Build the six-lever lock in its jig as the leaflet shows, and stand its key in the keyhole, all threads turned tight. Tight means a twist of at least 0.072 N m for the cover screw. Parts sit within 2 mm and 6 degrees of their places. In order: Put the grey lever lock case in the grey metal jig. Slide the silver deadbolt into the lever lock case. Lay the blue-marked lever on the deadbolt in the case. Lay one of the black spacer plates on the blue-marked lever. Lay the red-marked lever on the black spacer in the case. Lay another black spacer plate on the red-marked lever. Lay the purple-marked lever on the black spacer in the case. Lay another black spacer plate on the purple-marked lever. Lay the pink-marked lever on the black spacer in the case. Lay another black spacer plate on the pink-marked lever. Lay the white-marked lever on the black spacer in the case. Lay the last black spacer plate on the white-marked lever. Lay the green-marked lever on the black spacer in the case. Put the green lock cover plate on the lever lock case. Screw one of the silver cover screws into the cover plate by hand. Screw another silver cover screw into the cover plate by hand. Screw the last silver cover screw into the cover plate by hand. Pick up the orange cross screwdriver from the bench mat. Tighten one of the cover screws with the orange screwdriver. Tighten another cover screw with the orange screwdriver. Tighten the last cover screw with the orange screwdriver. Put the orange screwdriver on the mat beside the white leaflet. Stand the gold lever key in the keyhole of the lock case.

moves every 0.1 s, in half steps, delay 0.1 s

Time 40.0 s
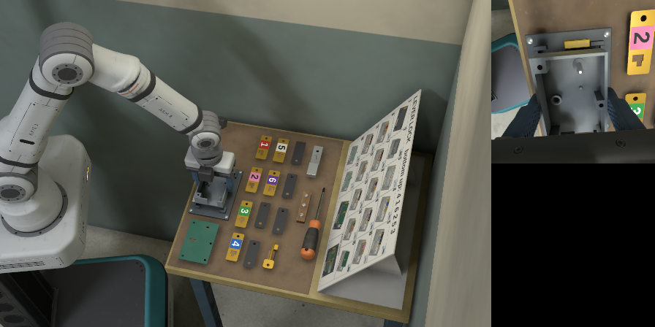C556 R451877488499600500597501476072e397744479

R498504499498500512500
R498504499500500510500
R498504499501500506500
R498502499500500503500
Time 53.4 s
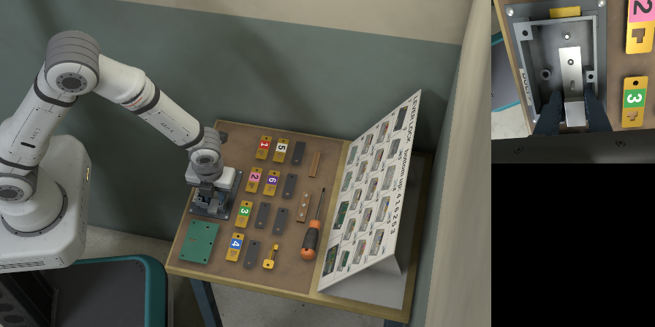C556 R451880480500600500597500475027e399746476

R508450478500500500509
R523468446
R537494412
R540512402
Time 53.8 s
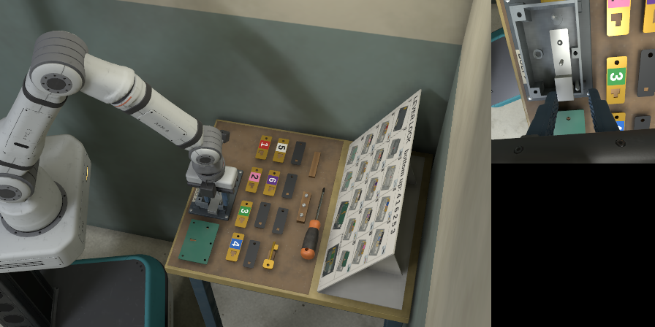C556 R454873472500600500597500475036e395742472

R538514408
R530510424
R522508444
R513504464
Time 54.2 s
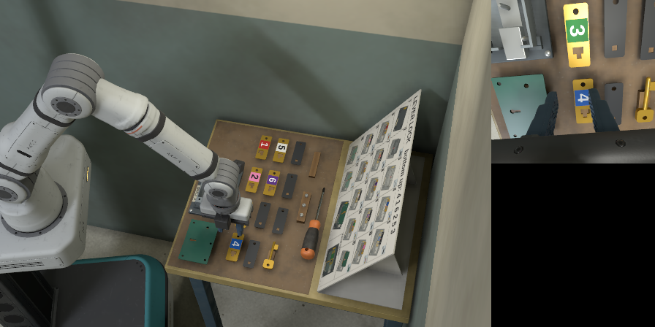C556 R462876453500600501597500475036e401747463

R509502479
R505500491
hold
hold
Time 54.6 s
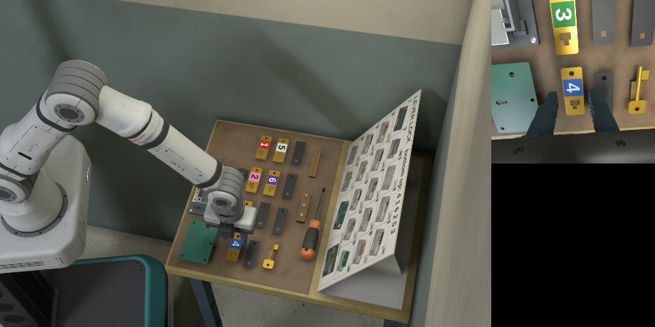C556 R464876449500600500597500475036e403749460

R499510502
R499522502
R500530500
R500528500
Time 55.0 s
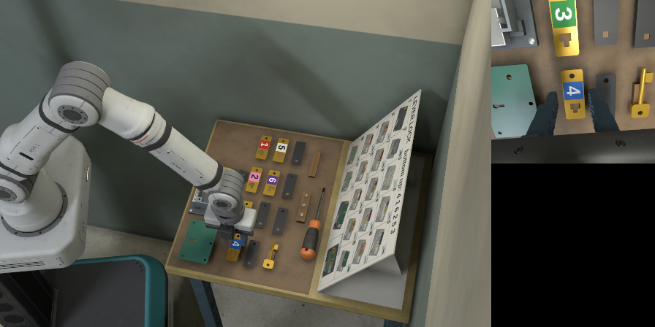C556 R464879450500600500597500475036e404750460

R500522500
R500514500
R500506500
R500502500
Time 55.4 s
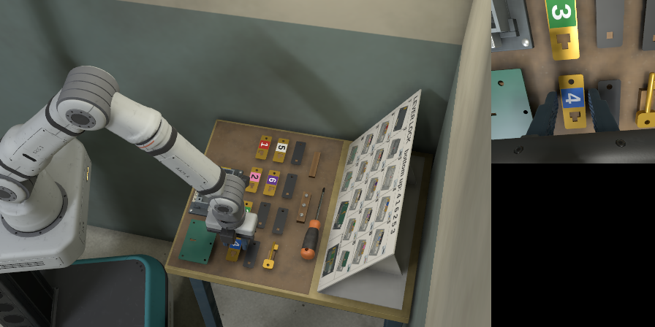C556 R464884450500600500597500475036e407752460

hold
R500500500500500500488
hold
hold
hold
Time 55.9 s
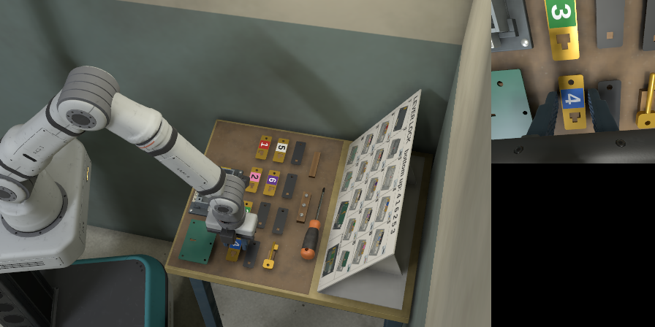C556 R464884450500600500597500475031e407752459

hold
R500490500
R499478502
R499460504
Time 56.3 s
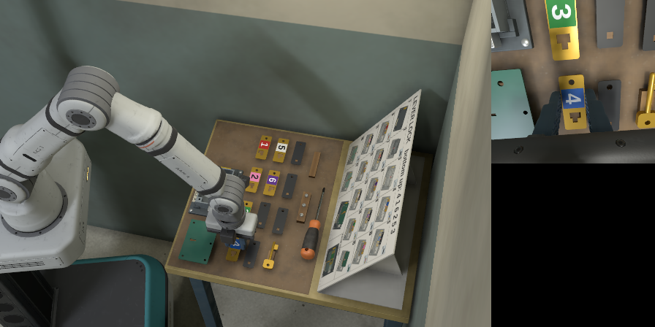C556 R464883450500600500597500475028e407752460

R496448515
R490458548
R482476583
R478492601
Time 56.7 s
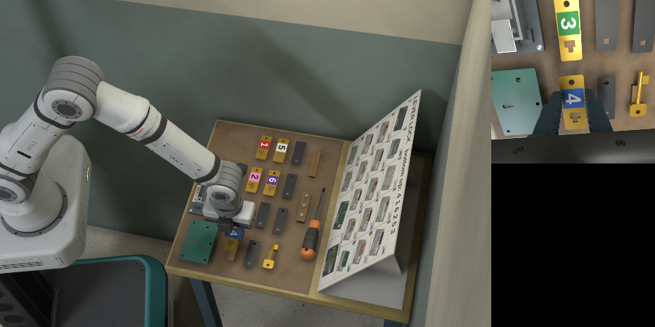C556 R463874454500600500597500475028e401747463

R479502603
R477506602
R478506601
R482504583
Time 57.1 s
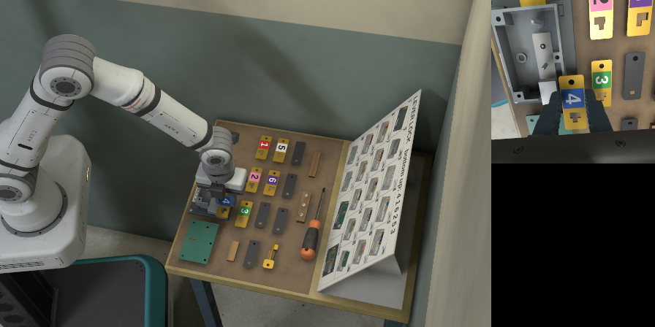C556 R458874476500600500597500475028e398744474

R486502558
R491500537
R495500522
R497500510
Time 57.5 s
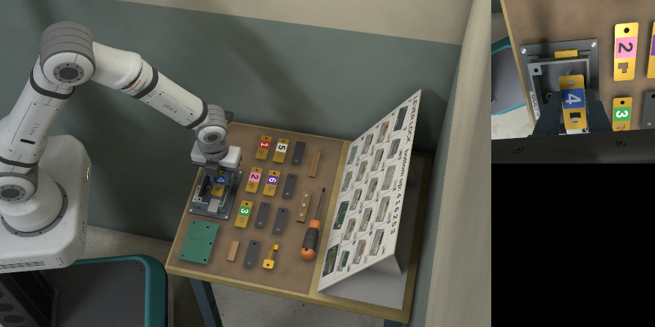C556 R455875490500600500597500475028e397744481

R500500503
hold
hold
R498502499
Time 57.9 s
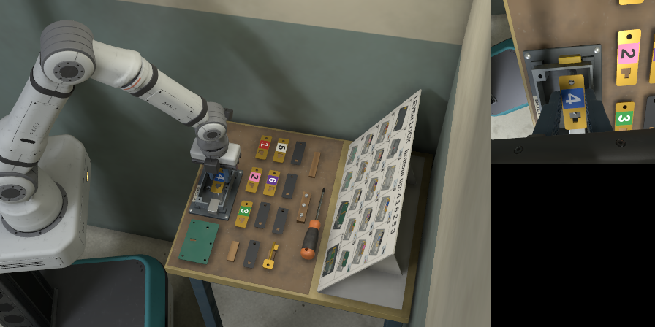C556 R454875492500600500597500475028e397744481

R498506499
R500508500
R500506500
R500504500
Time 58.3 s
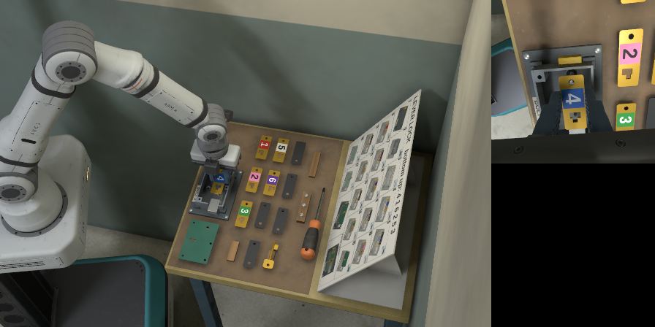C556 R454876492500600500597500475028e397745481

R500504500498500499510
R500502500498500499508
R500500500500500500500
hold
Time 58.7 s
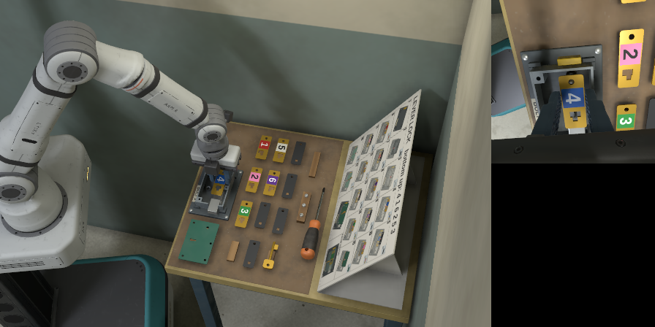C556 R454877492500600500597500475034e398745482

hold
hold
R498490499
R503482497
R518482484
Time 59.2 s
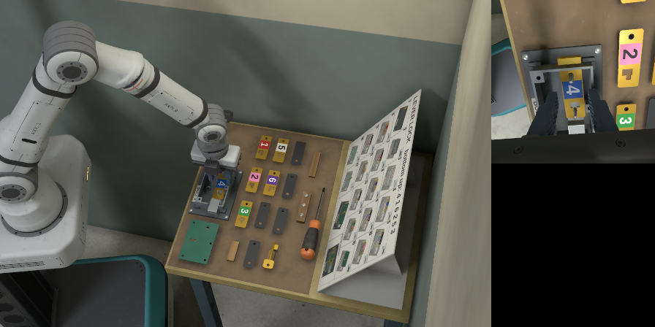C556 R454876492500600500597500475036e397745481

R539488470
R556500455
R567508446
R570510441
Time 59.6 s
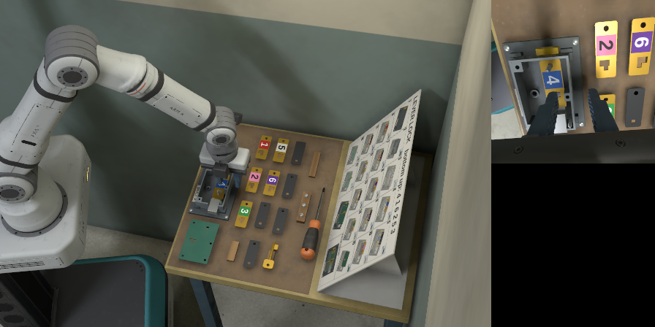C556 R462873486500600500597500475036e400746478

R569510443
R556510455
R542508467
R525504479
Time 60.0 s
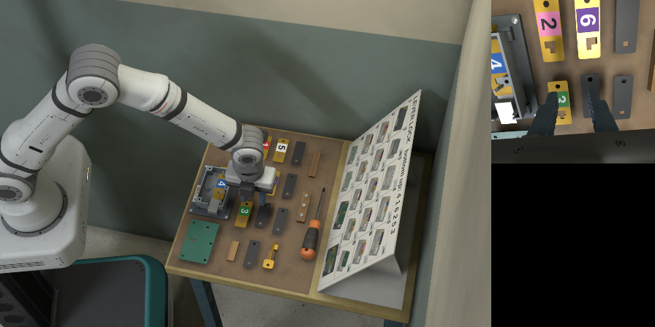C556 R476876474500600500597500475036e409753473

R514500486
hold
hold
hold
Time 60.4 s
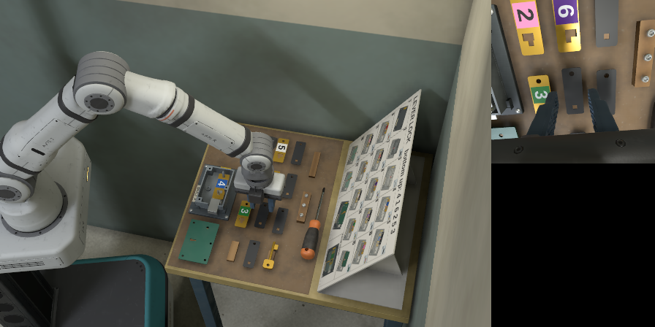C556 R480876471500600500597500475036e411755471

R500500500
R500502500
R500512500
R500522500
R500526500
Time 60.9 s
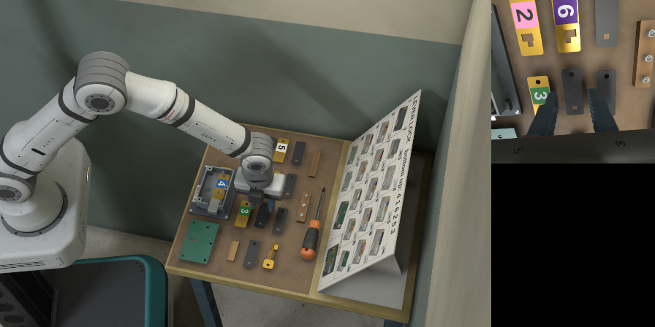C556 R480877471500600500597500475036e412756471

R499526502
R499522502
R500514500
R500506500
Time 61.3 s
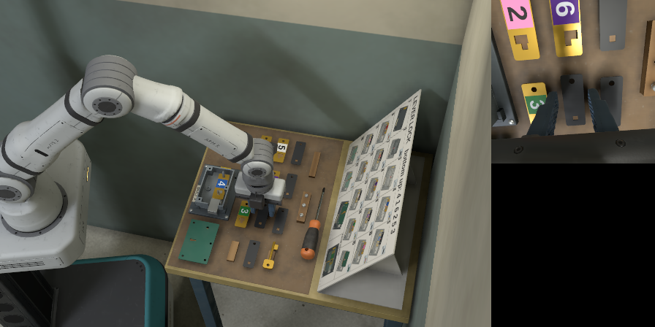C556 R480883471500600500597500475036e415759471

R500502500
hold
R500500500500500500487
hold
hold
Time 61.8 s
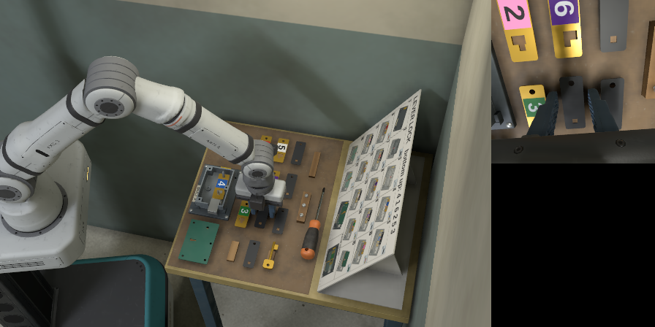C556 R480884471500600500597500475036e415759471

hold
hold
hold
R500496500
R500488500
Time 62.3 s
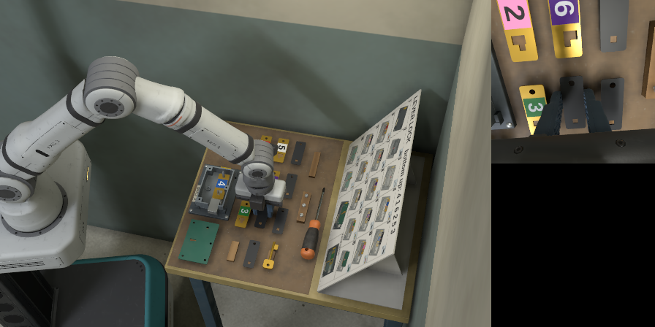C556 R480884471500600500597500475026e415759471

R500474500
R497458500
R486454512
R462462531
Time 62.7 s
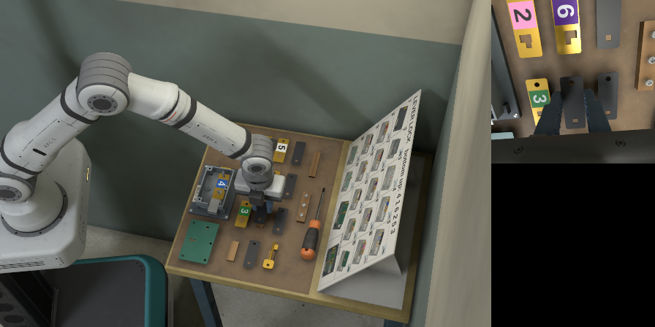C556 R480877471500600500597500475026e412756471

R445476546
R436492551
R433502554
R433506554
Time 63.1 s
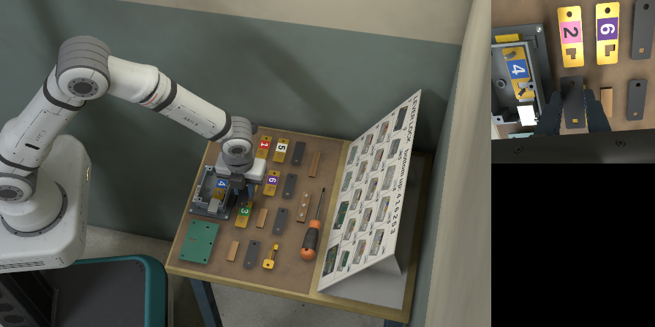C556 R468874481500600500597499475026e404749475

R441504548
R454504538
R470502525
R480502515
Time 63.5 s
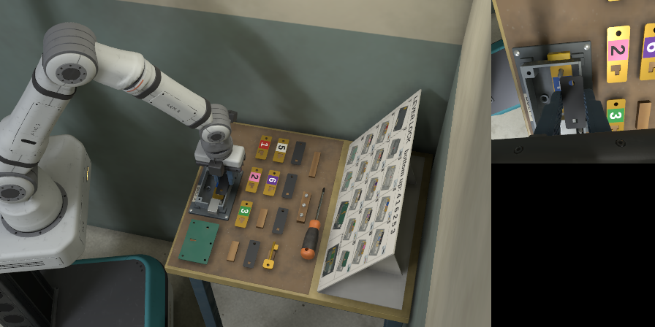C556 R456875491500600500597500475026e398745480

R489500507
R496500505
hold
hold
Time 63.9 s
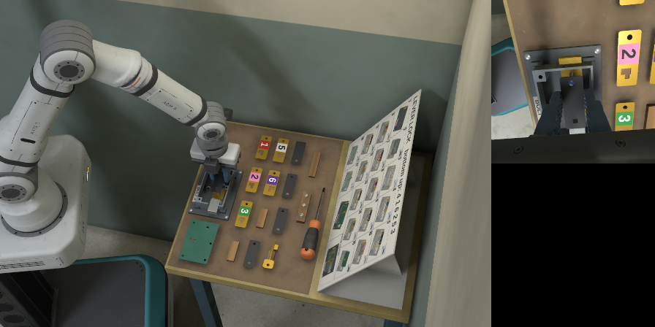C556 R454875492500600500597500475026e397744481

hold
R500502500
R500504500
R500506500
R500506500
R500506500
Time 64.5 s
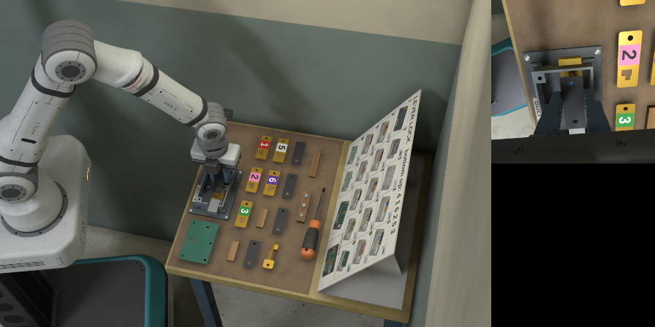C556 R454876492500600500597500475026e397745482

R498504499500500500510
R498502499500500500509
hold
hold
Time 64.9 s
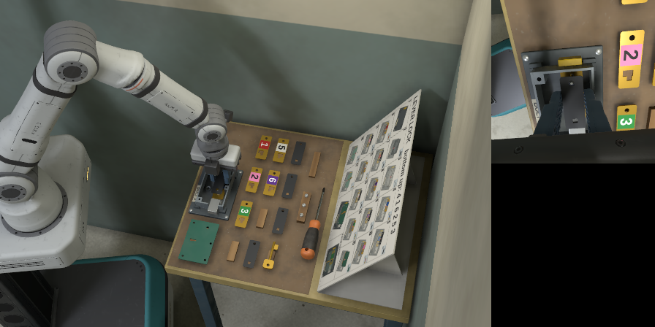C556 R454877492500600500597500475030e398745482

hold
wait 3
R500490500
R503482503
R515480517
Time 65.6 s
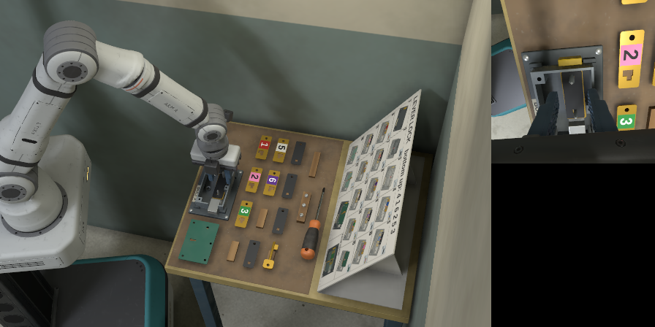C556 R454876492500600500597500475035e397745481

R531486532500498500500
R545496546
R555506557
R560508563
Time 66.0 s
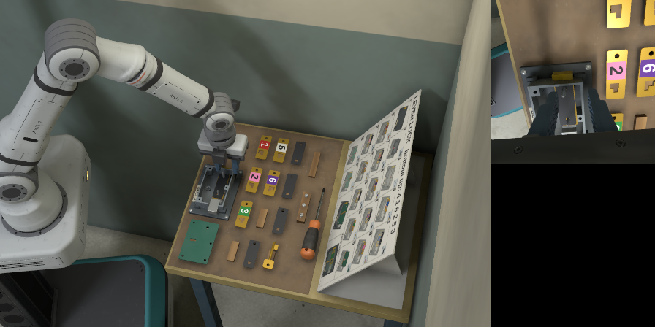C556 R460873498500600500597500476035e399746484

R560508563500498500500
R560508563
R556508561
R548506549
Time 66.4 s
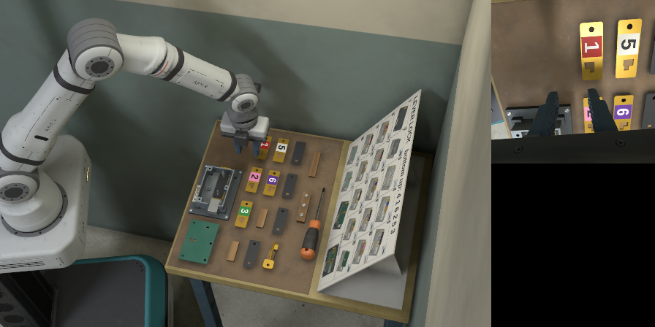C556 R473875512500600499597500477035e407755492

R534504535501498498500
R521502522
R512502514
hold
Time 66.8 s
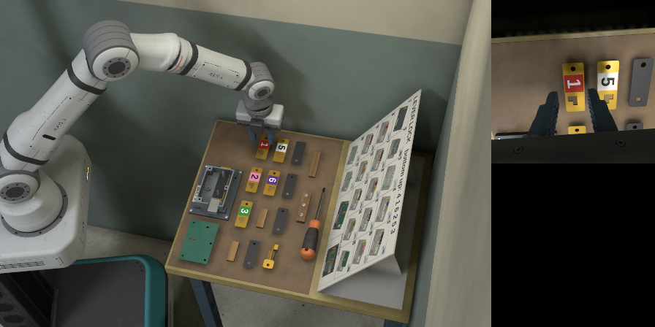C556 R481876521500600500598500478035e412761496

R502500501
hold
hold
R498510499500502500500
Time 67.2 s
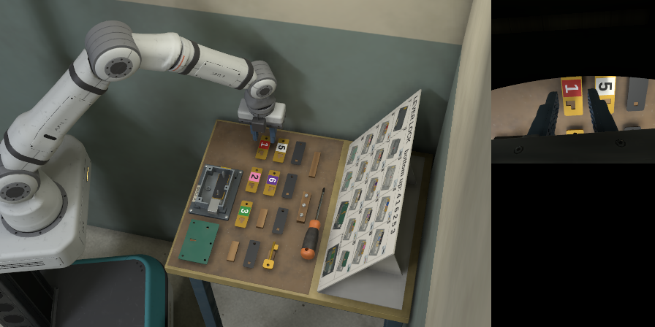C556 R482876522500600500598500478035e412761497

R497522500
R499528502500502500500
R499528502500502500500
R500520500500502500500
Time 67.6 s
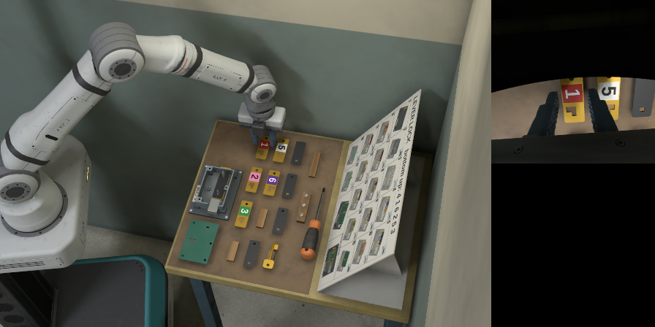C556 R482881522500600500597500476035e414763497

R498514499500502500500
R500508500
R500504500
hold
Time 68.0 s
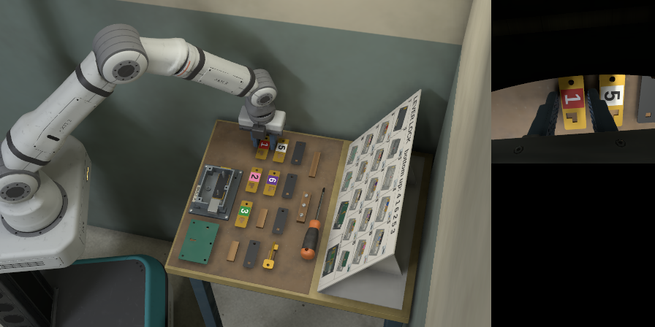C556 R482884522500600500597500475035e415765498

R498500499500500500490
hold
hold
hold
R500498500
